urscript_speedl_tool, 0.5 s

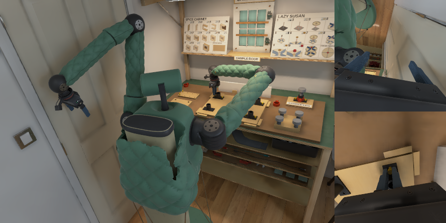R 277 919 1734, 0 100 0, 54 0 84, 12. L -554 565 1050, 3 94 34, -86 -15 48, 110. Base. Camera 991, -7 51 86, 99 14 0

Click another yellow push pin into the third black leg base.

speedl(in_tool([0.000, 0.000, 0.014, 0.00, 0.00, 0.00]), a=5) # right
rq_move(255) # right
speedl(in_tool([0.001, 0.000, 0.000, 0.00, 0.00, 0.00]), a=5) # left
rq_move(0) # left
set_base([0.000, 0.000, 0.000])
